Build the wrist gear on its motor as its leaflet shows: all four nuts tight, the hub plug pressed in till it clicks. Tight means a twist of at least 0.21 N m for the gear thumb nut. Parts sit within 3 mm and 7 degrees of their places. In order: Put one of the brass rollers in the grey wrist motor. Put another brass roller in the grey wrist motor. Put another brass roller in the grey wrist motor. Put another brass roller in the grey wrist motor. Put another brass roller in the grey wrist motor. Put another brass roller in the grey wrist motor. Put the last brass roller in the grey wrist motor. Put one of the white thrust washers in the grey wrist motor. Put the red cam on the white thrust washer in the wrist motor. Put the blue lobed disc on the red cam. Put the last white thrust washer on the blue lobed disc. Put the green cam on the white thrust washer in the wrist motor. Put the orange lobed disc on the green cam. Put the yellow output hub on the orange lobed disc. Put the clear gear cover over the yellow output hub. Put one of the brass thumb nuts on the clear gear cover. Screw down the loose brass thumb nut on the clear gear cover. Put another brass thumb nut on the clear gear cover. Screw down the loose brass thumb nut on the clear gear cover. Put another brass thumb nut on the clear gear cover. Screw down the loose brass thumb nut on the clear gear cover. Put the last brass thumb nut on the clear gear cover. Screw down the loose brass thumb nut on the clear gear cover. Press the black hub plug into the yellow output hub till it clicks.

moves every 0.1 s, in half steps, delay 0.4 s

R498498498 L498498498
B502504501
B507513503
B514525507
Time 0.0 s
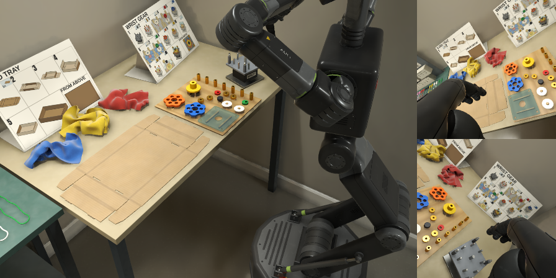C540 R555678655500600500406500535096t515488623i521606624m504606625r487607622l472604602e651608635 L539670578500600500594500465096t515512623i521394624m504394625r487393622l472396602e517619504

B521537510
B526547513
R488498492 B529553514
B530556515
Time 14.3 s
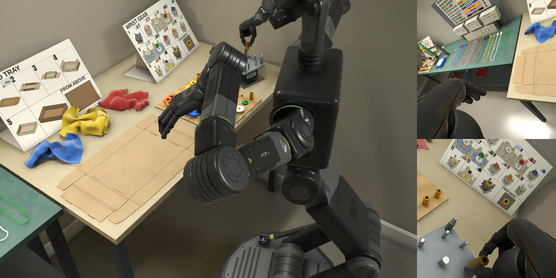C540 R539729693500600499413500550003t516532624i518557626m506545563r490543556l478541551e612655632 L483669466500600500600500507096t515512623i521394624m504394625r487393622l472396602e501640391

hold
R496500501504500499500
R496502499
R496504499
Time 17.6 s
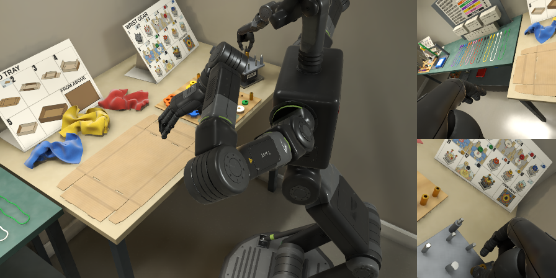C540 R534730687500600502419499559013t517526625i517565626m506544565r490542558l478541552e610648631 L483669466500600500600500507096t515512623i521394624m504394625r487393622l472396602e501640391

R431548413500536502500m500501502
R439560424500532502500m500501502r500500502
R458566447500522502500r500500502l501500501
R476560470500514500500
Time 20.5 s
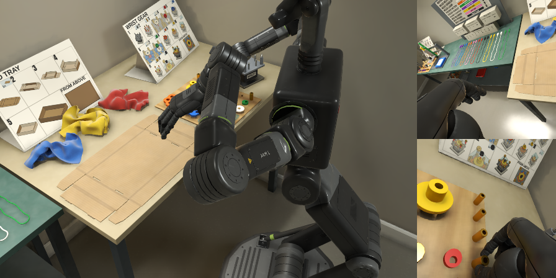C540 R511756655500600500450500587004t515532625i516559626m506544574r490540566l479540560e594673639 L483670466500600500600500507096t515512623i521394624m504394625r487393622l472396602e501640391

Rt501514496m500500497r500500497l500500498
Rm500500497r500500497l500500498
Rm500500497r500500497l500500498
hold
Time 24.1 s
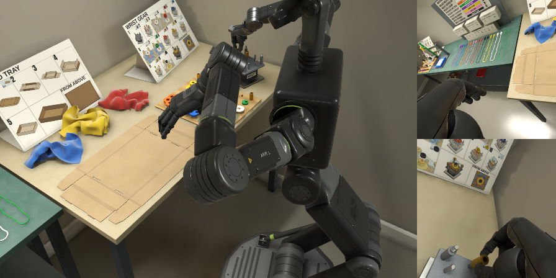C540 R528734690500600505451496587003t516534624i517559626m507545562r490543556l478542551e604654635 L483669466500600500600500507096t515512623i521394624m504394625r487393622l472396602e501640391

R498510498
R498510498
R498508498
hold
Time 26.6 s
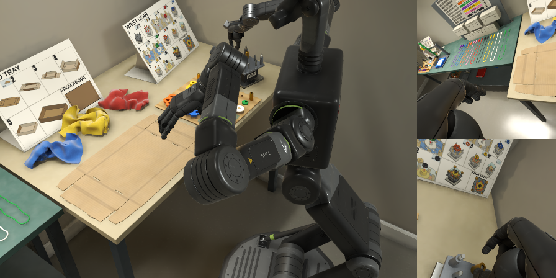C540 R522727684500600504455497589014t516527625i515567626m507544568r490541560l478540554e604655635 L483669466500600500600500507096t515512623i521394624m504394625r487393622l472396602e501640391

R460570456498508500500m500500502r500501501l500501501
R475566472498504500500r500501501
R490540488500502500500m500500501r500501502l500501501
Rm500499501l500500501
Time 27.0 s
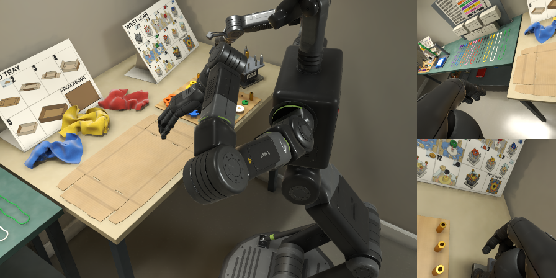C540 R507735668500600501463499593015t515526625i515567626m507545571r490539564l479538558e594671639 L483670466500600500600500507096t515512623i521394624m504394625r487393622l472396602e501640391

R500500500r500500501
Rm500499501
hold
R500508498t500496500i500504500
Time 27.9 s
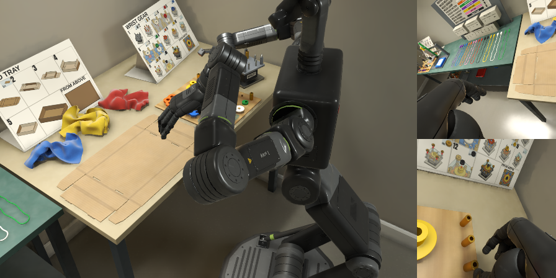C540 R501748662500600500467500594015t515526625i515568626m506544574r490540566l478539559e587683640 L483670466500600500600500507096t515512623i521394624m504394625r487393622l472396602e501640391

R500502498
hold
hold
Rt500504500i500495500
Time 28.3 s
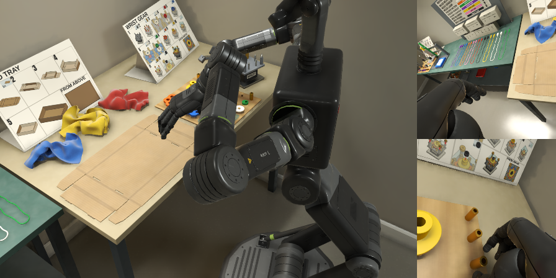C540 R501756662500600500467500594020t515522625i515571626m506544574r490540566l478539559e586686639 L483670466500600500600500507096t515512623i521394624m504394625r487393622l472396602e501640391

Rt500507500i500493500
Ri500493500
Rt499505500i500492500
Rt500505500i501492500
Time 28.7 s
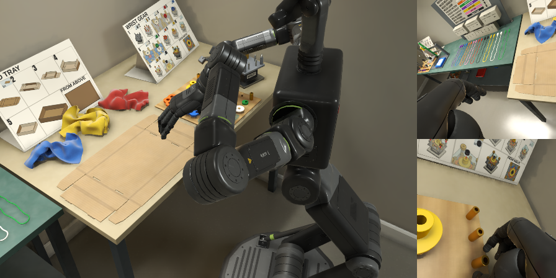C540 R501757662500600500467500594020t515522625i515571626m506544574r490540566l478539559e586686639 L483670466500600500600500507096t515512623i521394624m504394625r487393622l472396602e501640391

Ri501492500
Rt500505500i501492499
Rt500504499i501494498
Rt501509497i502489496m500500498r500500498l501501498
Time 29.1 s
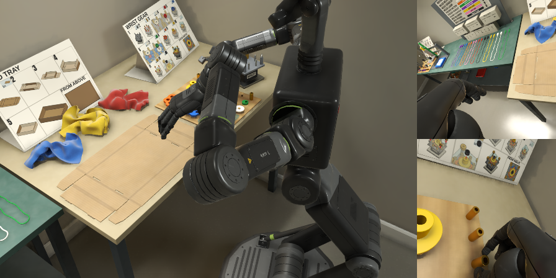C540 R501757662500600500467500594009t515529625i515563626m506544574r490540566l478539559e586686639 L483670466500600500600500507096t515512623i521394624m504394625r487393622l472396602e501640391

Rt501515495i502485494m500500497r500500497
Rt501516495i502485494m500500497l501501497
Ri502484494m500500497r500500497
Ri503484494m500500497r500500497l500500498
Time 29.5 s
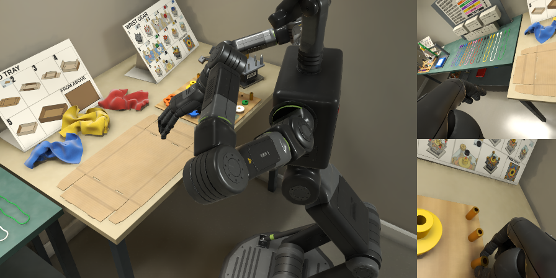C540 R501756662500600500467500594005t515531625i516558626m506544574r490540566l478539559e586686639 L483670466500600500600500507096t515512623i521394624m504394625r487393622l472396602e501640391

Rm500500497r500500497l500500498
Rt502516495m500500497r500500497l500500498
hold
R500486498m500500497r500501497l500501498
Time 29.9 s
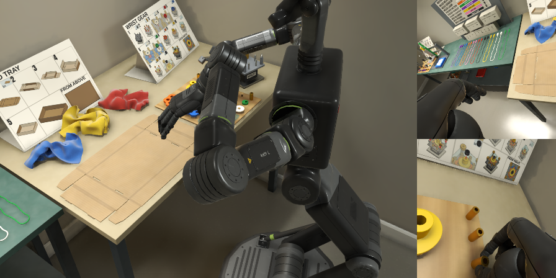C540 R501757662500600500467500594003t515532624i516557626m506544571r490540563l479540556e586686639 L483670466500600500600500507096t515512623i521394624m504394625r487393622l472396602e501640391

R500464498
R507436503
R520416511m500501498r500501498l500501498
R543406523
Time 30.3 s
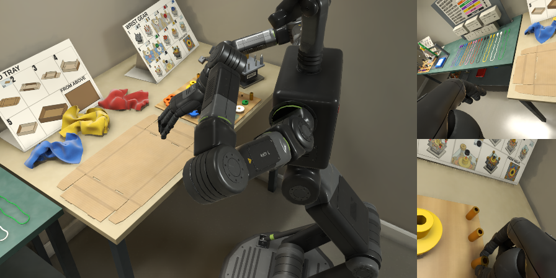C540 R501757662500600500467500594003t515532624i516557626m506544567r490540560l479540554e586686639 L483670466500600500600500507096t515512623i521394624m504394625r487393622l472396602e501640391

R569408534
R587420545m500500499r499501499
R601436551e571380467
R605452554498498500500
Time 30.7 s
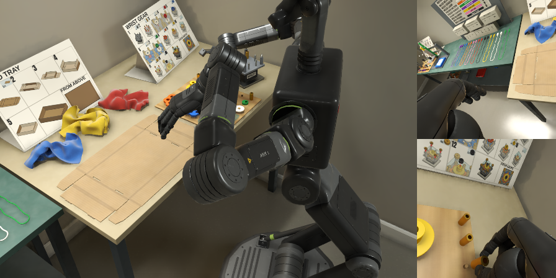C540 R503746663500600500467500594003t515532624i516557626m506544565r490541558l478541552e589680640 L482670466500600500600500507096t515512623i521394624m504394625r487393622l472396602e501640391

R607466554
R603480553
R594492548
R572506538
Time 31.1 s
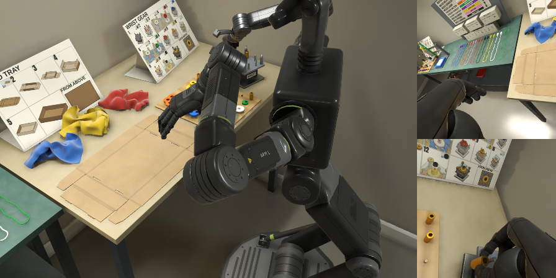C540 R522729673500600500467500594004t515532624i516557626m506545563r490542556l478542551e606652634 L483669466500600500600500507096t515512623i521394624m504394625r487393622l472396602e501639391

R547520526
R524522512
R509512504
hold
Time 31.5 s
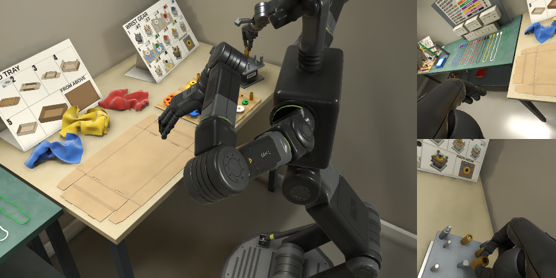C540 R543726684500600500466500594004t515532624i516557626m506545563r490542556l478542551e613640627 L483669466500600500600500507096t515512623i521394624m504394625r487393622l472396602e501640391

hold
hold
hold
R498502500504502497500
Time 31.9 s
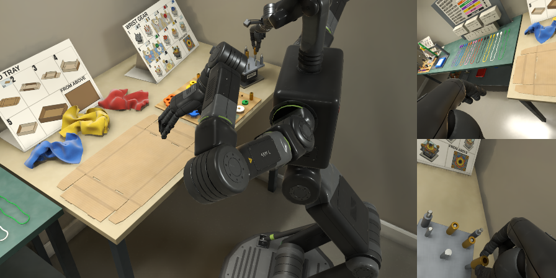C540 R548729686500600499466500594004t515532624i516557626m506545563r490542556l478542551e613640627 L483669466500600500600500507096t515512623i521394624m504394625r487393622l472396602e501640391

R496504501503502495500
R496508499503500495500
R496508499
R498510498
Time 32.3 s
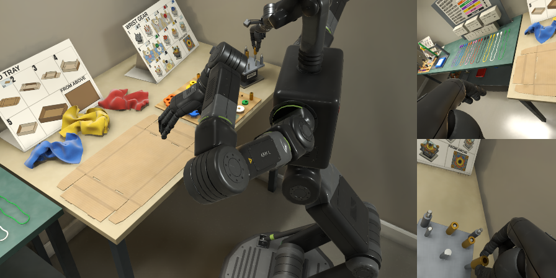C540 R548729686500600500466500594004t515532624i516557626m506545563r490542556l478542551e613640627 L483669466500600500600500507096t515512623i521394624m504394625r487393622l472396602e501640391

R498510498
R498510498
R498510498
R498510498
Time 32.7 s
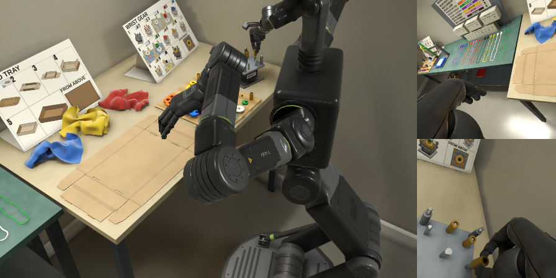C540 R548732687502600502466499594004t515532624i516557626m506545563r490542556l478542551e612642628 L483669466500600500600500507096t515512623i521394624m504394625r487393622l472396602e501639391

R498510498
R498510498
R498510498
R498510498
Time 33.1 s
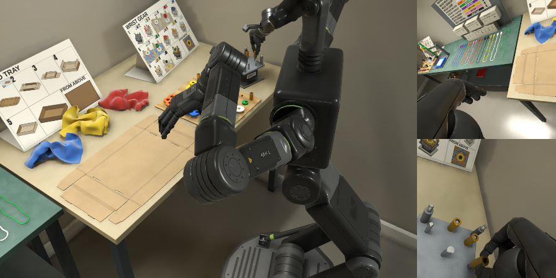C540 R548734687502600502466499594004t515532624i516557626m506545563r490542556l478542551e612643628 L483669466500600500600500507096t515512623i521394624m504394625r487393622l472396602e501639391

R498508498
R498508498
R498508498t503516495i502485495r500501500
R498506498
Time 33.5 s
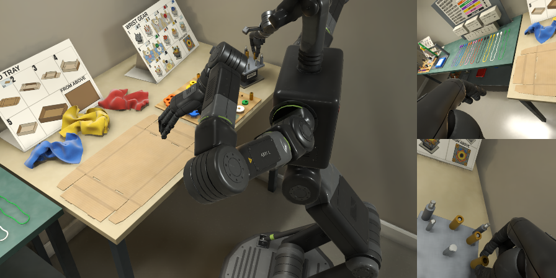C540 R548737687502600502466499594004t515532624i516557626m506545563r490542556l478542551e611644629 L483669466500600500600500507096t515512623i521394624m504394625r487393622l472396602e501639391

hold
hold
Rt501508498i501492497
R496498499t499500500i500499500
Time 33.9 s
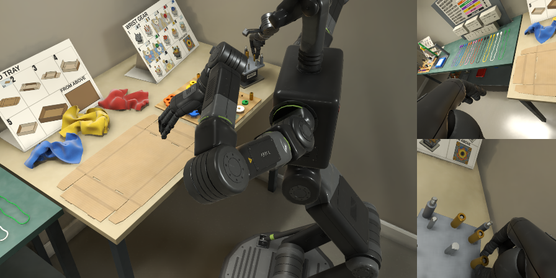C540 R548739687502600502466499594004t516532624i516557626m506545563r490543556l478542551e611646630 L483669466500600500600500507096t515512623i521394624m504394625r487393622l472396602e501639391

R496496499t500499500i500501500
R498494498t500498500i500501500
R498480498t500498500i500502500
R495464497t500498500i500503500
R487446484t499493500i499509499m500498503r500498503l500499503
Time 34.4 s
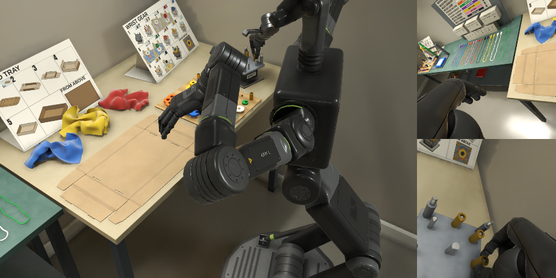C540 R548739687502600502466499594006t516531625i516559627m506545563r490543556l478542551e611646630 L483669466500600500600500507096t515512623i521394624m504394625r487393622l472396602e501639391

R476438466498498500500t499494500m500497505r500499503
R457446441498496502500t499497500i499505499m500499507r500498506l501498506
R441464419498494502500t500501500m500500505r500500504
R433490409498494500500t500502500l500500503
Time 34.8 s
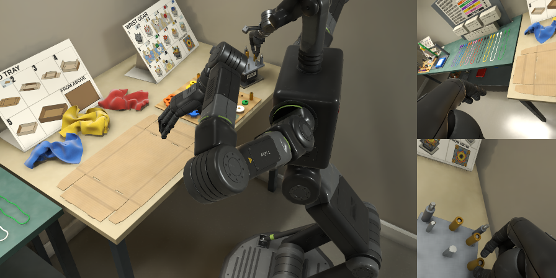C540 R547734686502600502467499594009t516529625i516561626m506545563r490543556l478542551e612644629 L483669466500600500600500507096t515512623i521394624m504394625r487393622l472396602e501639391

R430510407498494500500m500500502r500500502l500500502
R433532409498494500500m500500502r500500502l500500502
R435548412498494502500m500500502r500500502l501499502
R446564424m500500502r500500502
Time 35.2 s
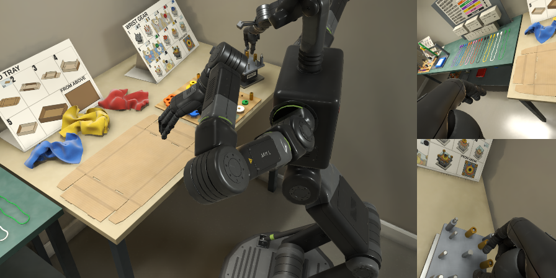C540 R539725673501600501464499593015t515525625i515568625m507543570r490541562l479539557e613640626 L483669466500600500600500507096t515512623i521394624m504394625r487393622l472396602e501640391

R456576439500496500500m500500502
R471578461r500499501
R484568479500498500500m500501501r500499501
R493540493
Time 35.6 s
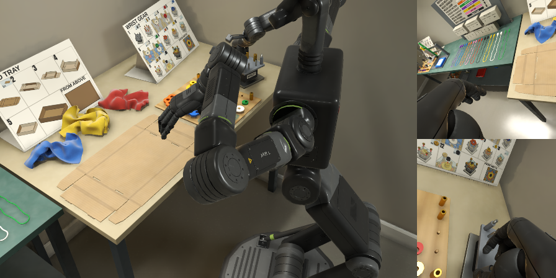C540 R525734653500600500460500592014t515526625i515568625m507543572r490541565l479539559e606652634 L483670466500600500600500507096t515512623i521394624m504394625r487393622l472396602e501639391

R497516496
hold
Rm499500501
hold
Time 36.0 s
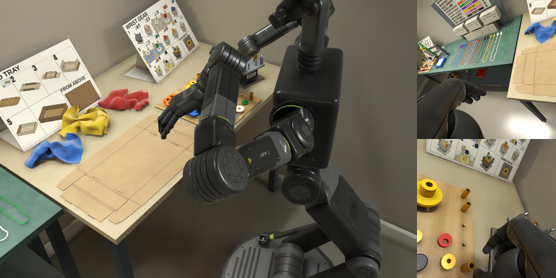C540 R521747648500600500459500591014t515526625i515568625m507543573r490540566l479539559e601661637 L483670466500600500600500507096t515512623i521394624m504394625r487393622l472396602e501639391

R498508500t500496500i500504500
R500528500
R500542500i500503500
R500542498498498500500
R498530498
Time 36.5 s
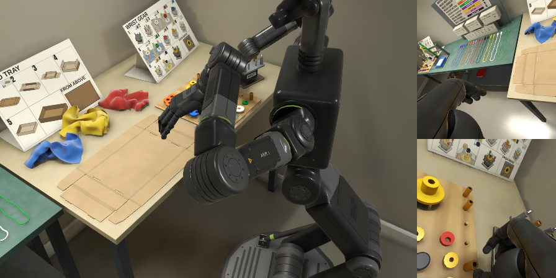C540 R521748648500600500459500591015t515526625i515568625m506543574r490540566l479539559e600663638 L483669466500600500600500507096t515512623i521394624m504394625r487393622l472396602e501639391

hold
R498502498
hold
hold
